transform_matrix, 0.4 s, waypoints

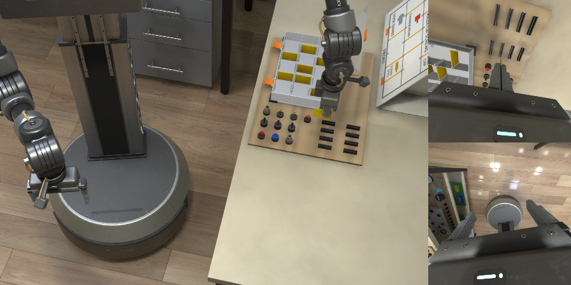R 519 -53 157, 0 0 -100, 0 -100 0, 110. L 249 679 103, 0 0 -100, 95 -30 0, 1. Base. Camera 1341 258 1554, -57 5 -82, 8 100 1
right matrix: 1.000 0.000 -0.001 0.519 0.000 -1.000 0.000 -0.053 -0.001 0.000 -1.000 0.157; gripper: 0.110
left matrix: 0.301 0.954 0.002 0.249 0.954 -0.301 0.005 0.679 0.005 0.001 -1.000 0.103; gripper: 0.001
base: 0.000 0.000 0.000

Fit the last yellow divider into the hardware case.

right matrix: 1.000 0.000 0.000 0.519 0.000 -1.000 0.000 -0.052 0.000 0.000 -1.000 0.156
left matrix: 0.301 0.953 0.002 0.102 0.953 -0.301 -0.001 0.596 -0.001 0.002 -1.000 0.098; gripper: 0.000
